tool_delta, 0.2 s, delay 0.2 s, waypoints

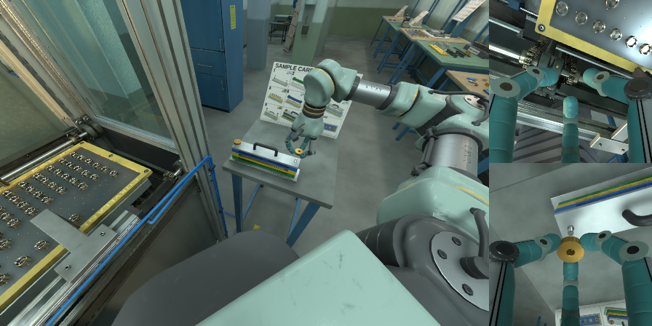R 196 396 425, 0 100 0, -33 0 94, 25, tips 0 -20 146, 18 10 145, -18 10 146. L -566 306 -2, 0 100 0, -47 0 88, 32, tips 0 24 147, 21 -12 147, -20 -12 147. Base. Head -27 47. Camera 532, 0 73 68, 100 0 0

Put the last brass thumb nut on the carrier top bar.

R502500506500500500486t500506497i490495496m508497497 L500500500500500500499i500500500m501501499 B500500500
